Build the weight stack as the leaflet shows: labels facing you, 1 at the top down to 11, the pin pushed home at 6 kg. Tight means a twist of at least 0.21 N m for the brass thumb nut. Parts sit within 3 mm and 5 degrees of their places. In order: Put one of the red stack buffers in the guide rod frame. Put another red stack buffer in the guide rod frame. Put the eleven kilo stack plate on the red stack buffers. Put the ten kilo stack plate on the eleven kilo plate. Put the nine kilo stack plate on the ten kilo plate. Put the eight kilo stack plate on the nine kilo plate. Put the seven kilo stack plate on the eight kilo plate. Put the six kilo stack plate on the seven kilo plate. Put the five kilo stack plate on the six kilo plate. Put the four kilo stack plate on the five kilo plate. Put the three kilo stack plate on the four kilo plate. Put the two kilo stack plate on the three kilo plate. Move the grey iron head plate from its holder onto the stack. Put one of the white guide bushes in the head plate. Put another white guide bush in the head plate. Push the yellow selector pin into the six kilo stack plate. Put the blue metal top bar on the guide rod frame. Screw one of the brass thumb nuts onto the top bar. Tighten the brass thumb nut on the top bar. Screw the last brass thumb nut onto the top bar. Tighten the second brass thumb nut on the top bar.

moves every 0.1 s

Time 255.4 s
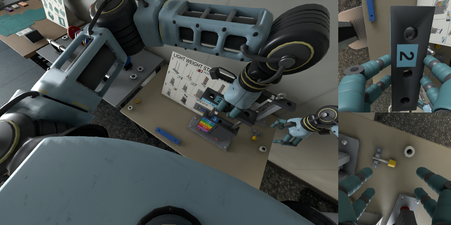C563 R631637288500600500472500404065t519460631i519540631m481540631r481459631e617563214 L542578294503600505557494582043t519549631i519490631m481490631r481549631e468533320

L543478511e532492480
L533494512501499498500e524498485
L522507511e515504491
L510514508e507507497
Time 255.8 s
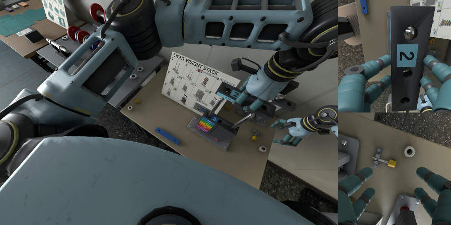C563 R631637288500600500472500404065t519460631i519540631m481540631r481459631e617563214 L553576297503600505557494582043t519549631i519490631m481490631r481549631e477532314

L503515504e503508500
L499511501i500541467r500447486e500505501
Le501501500
hold
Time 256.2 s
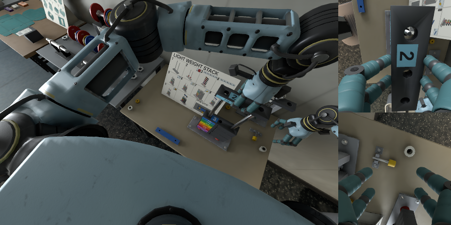C563 R631637288500600500472500404065t519460631i519540631m481540631r481459631e617563214 L554581298504600505557493582043t519549631i519490631m481490631r481549631e478534314

hold
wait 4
L497496499
L497496499501500499500
hold
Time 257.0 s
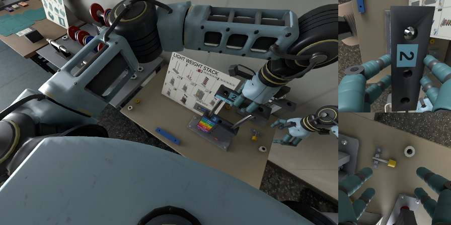C563 R631637288500600500472500404065t519460631i519540631m481540631r481459631e617563214 L554581298504600506557493582043t519549631i519490631m481490631r481549631e478534314

hold
hold
L501499500500500499500
L503502500499500500500
L503508500
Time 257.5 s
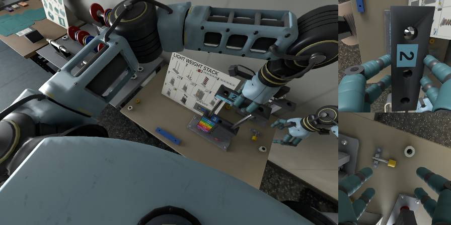C563 R631637288500600500472500404065t519460631i519540631m481540631r481459631e617563214 L555582298505600505557493582043t519549631i519490631m481490631r481549631e478534314

L500513500
L499514499
L498512499
L498509499
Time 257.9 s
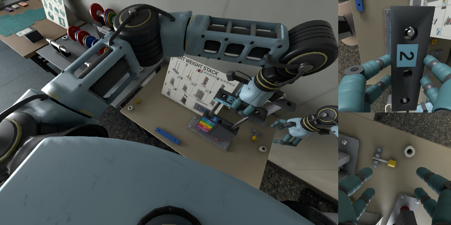C563 R631637288500600500472500404065t519460631i519540631m481540631r481459631e617563214 L555587299504600504557494582043t519549631i519490631m481490631r481549631e478537314

L497507499
L498504499
hold
hold
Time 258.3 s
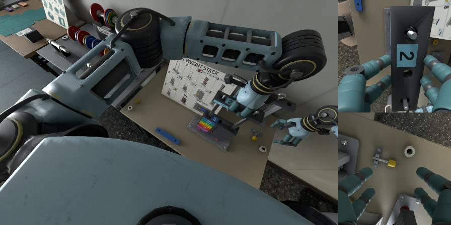C563 R631637288500600500472500404065t519460631i519540631m481540631r481459631e617563214 L555590299504600504557494582043t519549631i519490631m481490631r481549631e478538315

hold
hold
L498505499
L498516499
L498531499
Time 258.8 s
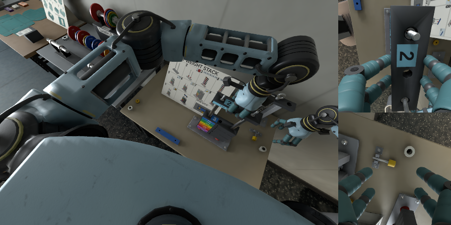C563 R631637288500600500472500404065t519460631i519540631m481540631r481459631e617563214 L555593299504600505556494582043t519549631i519490631m481490631r481549631e479539315

L498543499
L498551499
L498554499
L498552499
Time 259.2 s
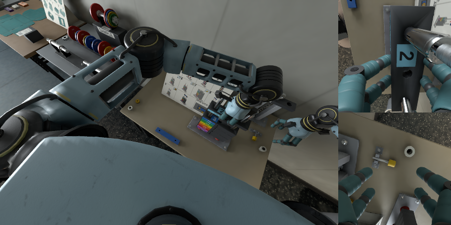C563 R631637288500600500472500404065t519460631i519540631m481540631r481459631e617563214 L555611299504600504556494582043t519549631i519490631m481490631r481549631e479547315

L498548499
L498537499i501540469m501541468r501448487
L498525499i501541468m501541467r501448487
L499515500
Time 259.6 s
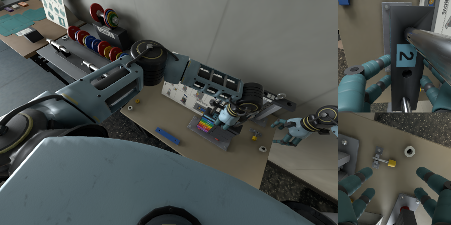C563 R631637288500600500472500404065t519460631i519540631m481540631r481459631e617563214 L555624299504600504557494582043t519549631i519490631m481490631r481549631e480554314

L499510500
L499505500
hold
hold
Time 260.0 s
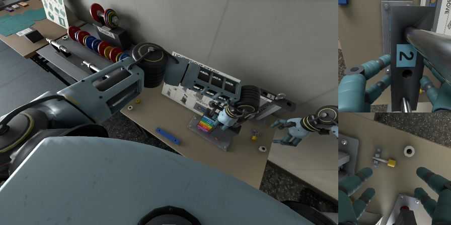C563 R631637288500600500472500404065t519460631i519540631m481540631r481459631e617564214 L556627299504600504557494582043t519549631i519490631m481490631r481549631e480555314

hold
Lt500510500i500508495m500508495r500504501
Lt500516499i500492499m500492499r500508500
Lt500516498r500508499
Lt500512498i500492499m500492499r500509499
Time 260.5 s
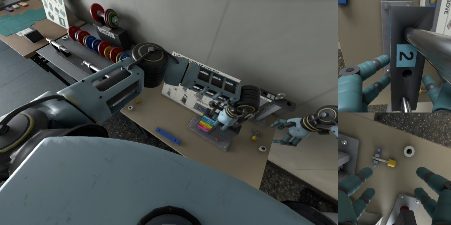C563 R631637288500600500472500404065t519460631i519540631m481540631r481459631e617564215 L556627299504600505556494582063t519563630i519484630m481484630r481556631e480555314

L499502500t500499500i500494500m500494500r500505499
Lt500494501i500499501m500499501r500501500
Lt500493501i500501501m500501501
Lt500496501i500502501
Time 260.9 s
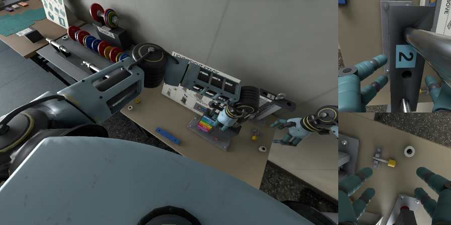C563 R631637288500600500472500404065t519460631i519540631m481540631r481459631e617564214 L556627299504600505556493582061t519559631i519482631m481482631r481558631e480555314

hold
Lt500499500
Lt500499500
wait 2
R499489501t500504500i500496500m500496500r500505500 L498490498
R499478504500501499500t500509500i500487499m500487499r500513499 L497479497
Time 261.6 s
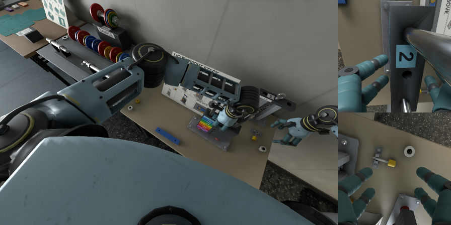C563 R631637288500600500472500404064t519460631i519540631m481540631r481460631e617563214 L556627299504600505556493582058t519558631i519483631m481483631r481558631e480555314

R501465513499503498500t500504500i500496500m500496500r500504500 L496469495
R502458523499505496500t500512499i500483498m500483498r500516498 L493464491499500500500
R503456536499508495500t500498500i500503500m500503500r500497500 L488467483498500500500
R504459546499510495500 L482472476497500500500
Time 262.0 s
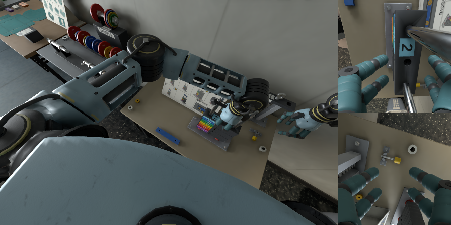C563 R632625294503600499468500405042t519470630i519528630m481528630r481472631e617563220 L554616297505600504556494582058t519558631i519483631m481483631r481558631e478550316

R504465553501512496500m500508501 L472483471496500500500
R504469557502513498500 L462494471495500500500
R504474559504513499500 L450505476495500500500
R503477557505513500500 L441513485495500500500
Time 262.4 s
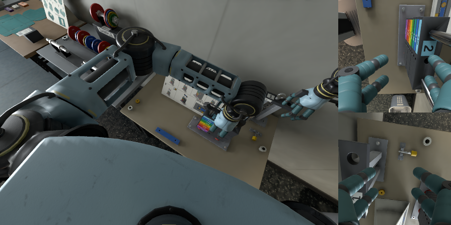C563 R634614312505600500455502411055t519464631i519535631m481536631r481465631e614565238 L544613288506600500556497583058t519557631i519483631m481483631r481558631e471549320

R502483548506512501500 L436519496496500501500
R500487536506510501500 L434522506
R500493522 L436522515
R500497510503503500500 L437523521499500502500
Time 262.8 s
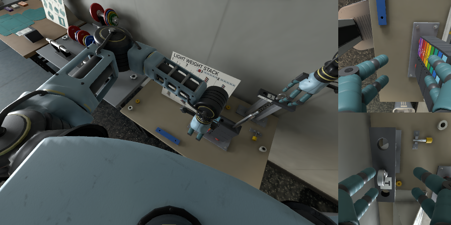C563 R635610326503600504444506417055t519464631i519535631m481536631r481465631e609563251 L523619288506600497556499583058t519557631i519483631m481483631r481558631e454551325

L439522527
L441522531500500502500
L442520534501500502500
L444520537
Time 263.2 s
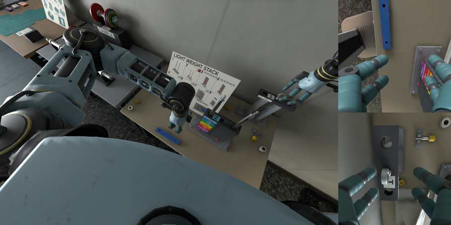C563 R635609327504600506444507418055t519464631i519535631m481536631r481464631e609562251 L504626298504600497556500583058t519557631i519483631m481483631r481558631e433553326

L445519540502500502500e443497487
L447518541502500502500e446496484
L449516543502500502500e454494483
L452515542502500502500e459497482
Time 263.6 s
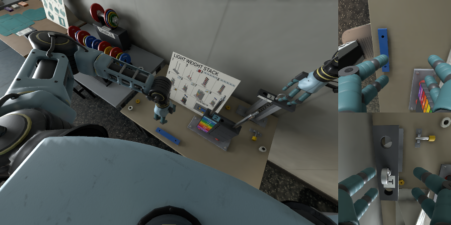C563 R636610327504600506444507418055t519464631i519535631m481536631r481464631e609563251 L487633312503600498556500583058t519557631i519483631m481483631r481558631e414552321

L459513537502500502500
L468509530502500502500
L480506518
hold
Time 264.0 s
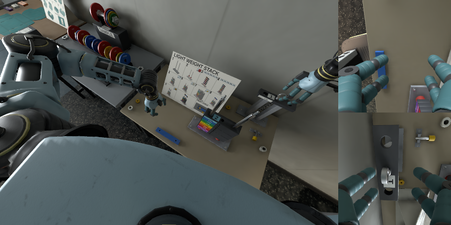C563 R636609327504600506444507418055t519464631i519535631m481536631r481464631e609562251 L476636323501600500556500583058t519557631i519483631m481483631r481558631e405551317

hold
hold
hold
hold
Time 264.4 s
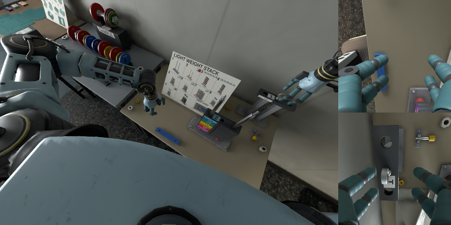C563 R636609327504600506444507418055t519464631i519535631m481536631r481464631e609562251 L475636323501600500556500583058t519557631i519483631m481483631r481558631e404551316

L500499499
L501500499
hold
L501500499
hold
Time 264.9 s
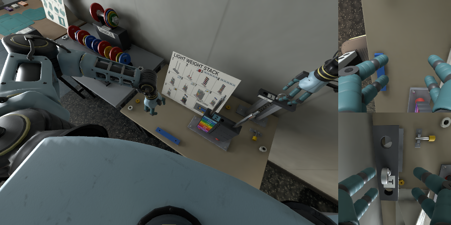C563 R636609327504600506444507418055t519464631i519535631m481536631r481464631e609562251 L475636323501600500556500583058t519557631i519483631m481483631r481558631e405551317

hold
hold
Rt500482500i500488501m500487500r500486500
Rt500480500
Rt500481500i500488501m500487500r500487500
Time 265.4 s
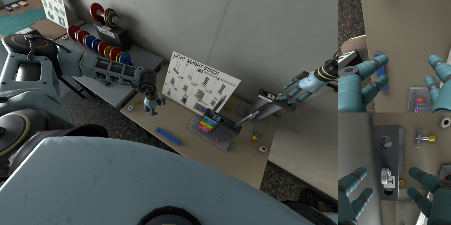C563 R636609327504600506444507418063t519448631i519527632m481526631r481454631e609562251 L475636323501600500556500583058t519557631i519483631m481483631r481558631e405551317

Ri500488500m500488500r500490500
Rr500492500
Rr500492500
hold
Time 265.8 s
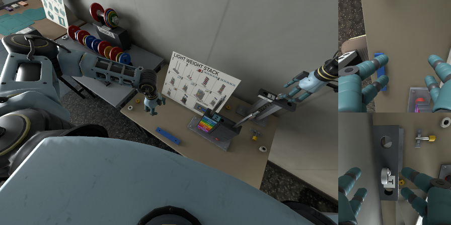C563 R636609327504600506444507418059t519442631i519517631m481517631r481445631e609562251 L475636323501600500556500583058t519557631i519483631m481483631r481558631e405551317

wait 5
R500499499
hold
hold
hold
R499507499
R498515499
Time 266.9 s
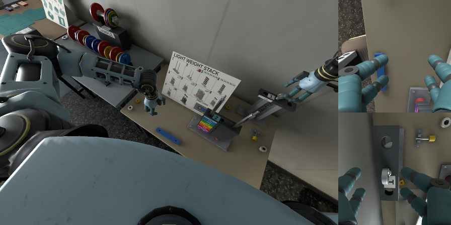C563 R636610327504600506444507418059t519442631i519517631m481517631r481443631e609562252 L475636323501600500556500583058t519557631i519483631m481483631r481558631e405551317

R498524499
R499528499
R499528498
R499524499
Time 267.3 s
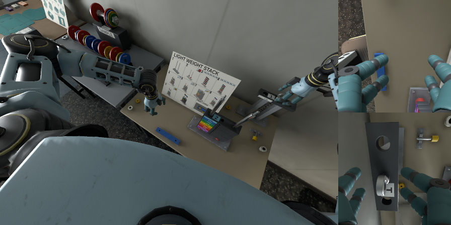C563 R636618327504600505444507418059t519442631i519517631m481517631r481443631e608565251 L475636323501600500556500583058t519557631i519483631m481483631r481558631e405551317

R499520499
R499516499
R499511499
hold
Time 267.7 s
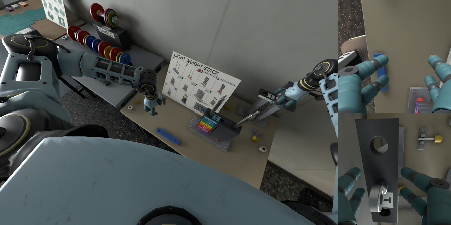C563 R636624327504600506444507418059t519442631i519517631m481517631r481443631e607567252 L475636323501600500556500583058t519557631i519483631m481483631r481558631e405551317

hold
hold
hold
Rt500505500i500494500m500494500r500504500
hold
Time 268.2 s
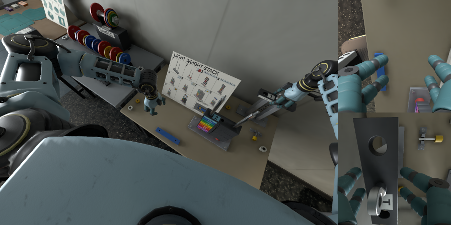C563 R636625327504600506444507418054t519444631i519515631m481514632r481444631e607568252 L475636323501600500556500583058t519557631i519483631m481483631r481558631e405551317

Rt500505500i500494500m500494500r500504500
Rt500505500i500494500m500494500r500504500
Rt500505500i500499500m500499500r500504500
Rt499500500r500500499
Rt500513501i500480490m500480490r500519501
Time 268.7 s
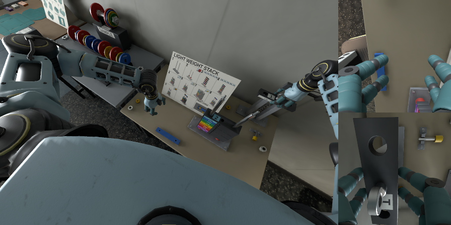C563 R636625327504600506444507418048t519448631i519512632m481512632r481448631e607568252 L475636323501600500556500583058t519557631i519483631m481483631r481558631e405551317

Rt500527499i500464476m500464476r500540496
Rt500538495i500456463m500456463r500555488
Ri500458465m500457465
Rm500458465
Ri500458465
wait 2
R499488499
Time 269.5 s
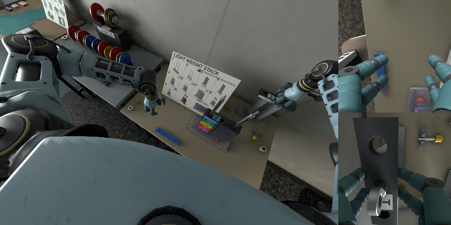C563 R635625327503600506444506417043t519451631i519510631m481510631r481450631e607568252 L475636323501600500556500583058t519557631i519483631m481483631r481558631e405551317

R499477498
R499463498
R497453497
R491439490
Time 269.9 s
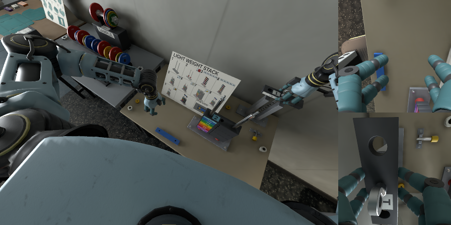C564 R635615326503600505444506418043t519451631i519510631m481510631r481451631e608565250 L475636323500600500556500583058t519557631i519483631m481483631r481558631e404551316

R485434483
R476434475
R467440469
R458445466
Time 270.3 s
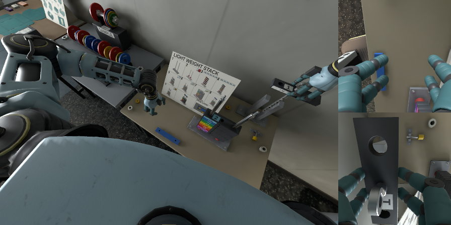C564 R628596319504600506444507418043t519451631i519510631m481510631r481451631e613560243 L475636323500600500556500583058t519557631i519483631m481483631r481558631e404551316

R451450466e512485474
R445455468500500500500e511477477
R441459470e509473482
R438462472e506472489
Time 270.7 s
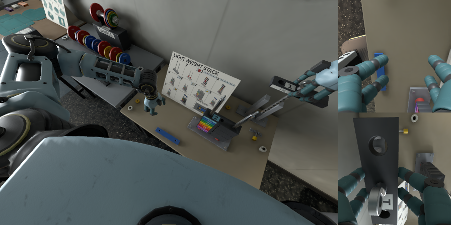C563 R611582309505600506444507418043t519451631i519510631m481510631r481451631e617554235 L475636323500600500556500583058t519557631i519483631m481483631r481558631e404551317

R436465475e503474496
R434467478e501473501 Le501499501
R433469480e498471507
R431471482e496472513
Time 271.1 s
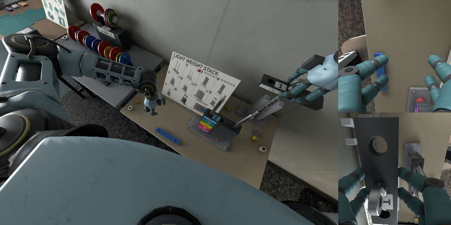C563 R590573302504600506444507418043t519451631i519510631m481510631r481451631e618546234 L475636323500600500556500583058t519557631i519483631m481483631r481558631e404551317

R430474484e493472519
R428478486e490471524
R430483488e486475530
R439492490e487483528
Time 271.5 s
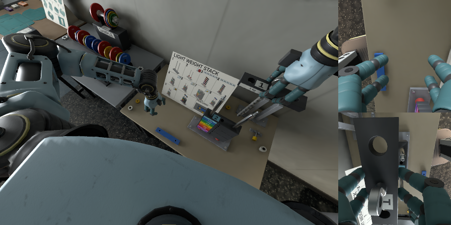C563 R568567298504600505444507418043t519451631i519510631m481510631r481451631e615537241 L475636323501600500556500583058t519557631i519483631m481483631r481558631e405551317

R451502493e488491525
R469510496e492497516
R483515497
R494517498
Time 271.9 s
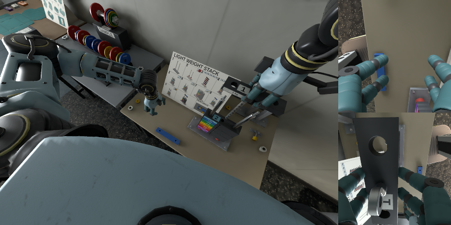C564 R558572297504600505444506418043t519451631i519510631m481510631r481451631e612535247 L475636323501600500556500583058t519557631i519483631m481483631r481558631e405551317

R498516498
R499510498
hold
hold
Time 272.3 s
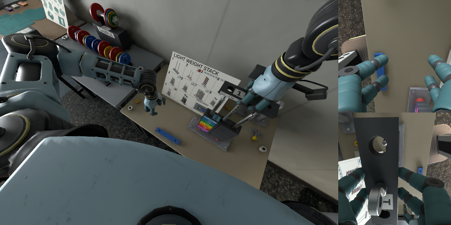C563 R557576297504600505444506418043t519451631i519510631m481510631r481451631e613537247 L475636323501600500556500583058t519557631i519483631m481483631r481558631e405551317

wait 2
R500497499
R500498500501500501500
R500501500
R499503499
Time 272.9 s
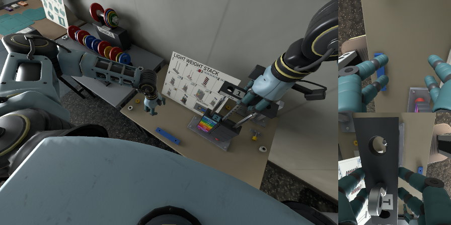C563 R557577298503600505444506418043t519451631i519510631m481510631r481451631e613538246 L475636323501600500556500583058t519557631i519483631m481483631r481558631e405551317

R499505498
R499505498
R499503498
hold
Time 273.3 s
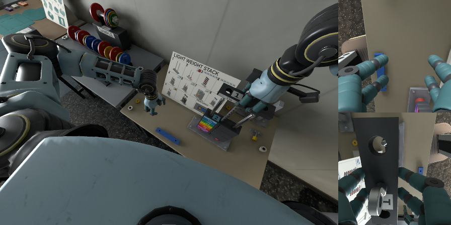C563 R557580297502600505444505418043t519451631i519510631m481510631r481451631e613539246 L475636323501600500556500583058t519557631i519483631m481483631r481558631e405551317

hold
hold
R499503498499500498500
R499509498
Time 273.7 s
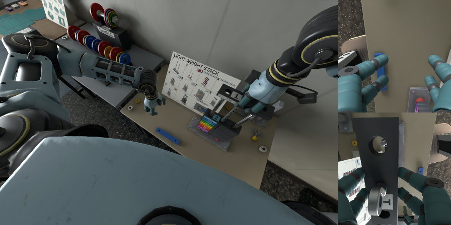C563 R557581297503600504444505418043t519451631i519510631m481510631r481451631e613539246 L475636323501600500556500583058t519557631i519483631m481483631r481558631e405551317

R499510499499500498500
hold
R500499498
R500496497500500499500
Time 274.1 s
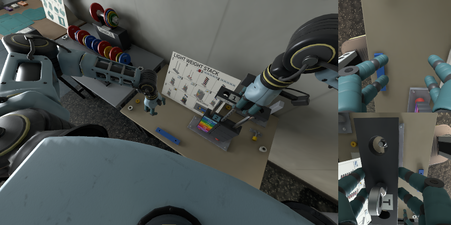C564 R557584297504600503444505418043t519451631i519510631m481510631r481451631e613541247 L475636323501600500556500583058t519557631i519483631m481483631r481558631e405551316

hold
hold
R499504498
R499511498
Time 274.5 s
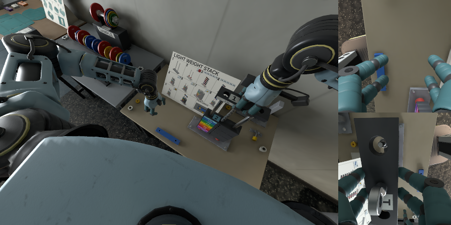C563 R557585297504600503444505417043t519451631i519510631m481510631r481451631e613541247 L475636323501600500556500583058t519557631i519483631m481483631r481558631e405551317

R500512498
hold
hold
Ri499458466m499458466r499552488
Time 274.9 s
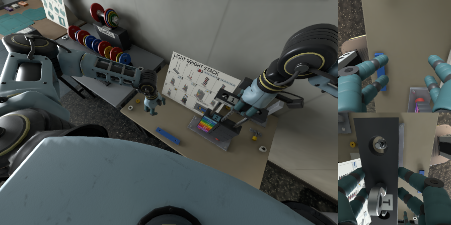C563 R558587298504600504444506418043t519451631i519510631m481510631r481451631e614542247 L475636323501600500556499583058t519557631i519483631m481483631r481558631e405551317

hold
hold
R500498499499500500500
R500495499
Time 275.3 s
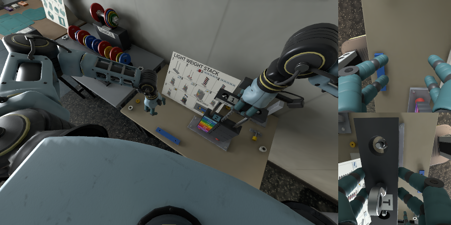C563 R558587298504600504444505417043t519451631i519510631m481510631r481451631e614542247 L476636323501600500556500583058t519557631i519483631m481483631r481558631e405551317

R500494499498500501500
R500495499498500502500
R500495498499501503500
R500496498501501503500
